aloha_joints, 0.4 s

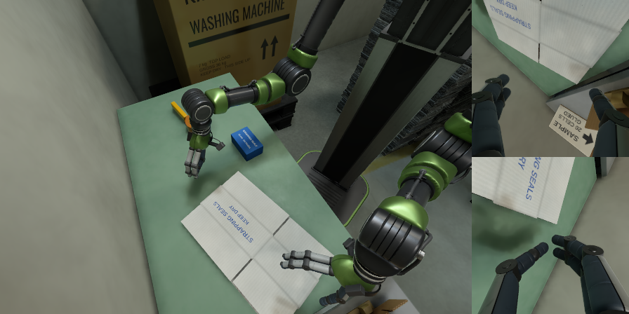R joints 15 18 87 2 -99 -40, 658 -313 926, 65 27 -71, 63 32 71, 5, tips 0 -12 145, 12 11 147, -12 11 147. L joints -6 17 92 -15 -88 -66, 675 133 959, 51 -43 -74, -3 85 -52, 125, tips 0 72 145, 12 -71 147, -12 -71 147. Torso joints 690. Base. Camera 793 55 1553, -36 -41 -84, -69 72 -5
[-0.105, 0.301, 1.608, -0.257, -1.540, -1.160, 0.99, 0.000, 0.072, 0.145, 0.012, -0.071, 0.147, -0.012, -0.071, 0.147, 0.269, 0.313, 1.510, 0.028, -1.732, -0.700, 0.04, 0.000, -0.012, 0.145, 0.012, 0.011, 0.147, -0.012, 0.011, 0.147, 0.690, 0.000, 0.000, 0.000]

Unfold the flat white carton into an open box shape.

[-0.104, 0.300, 1.535, -0.257, -1.469, -1.143, 1.00, 0.000, 0.072, 0.145, 0.012, -0.071, 0.147, -0.012, -0.071, 0.147, 0.249, 0.308, 1.445, 0.026, -1.661, -0.683, 0.04, 0.000, -0.012, 0.146, 0.012, 0.011, 0.147, -0.012, 0.011, 0.147, 0.690, 0.000, 0.000, 0.000]
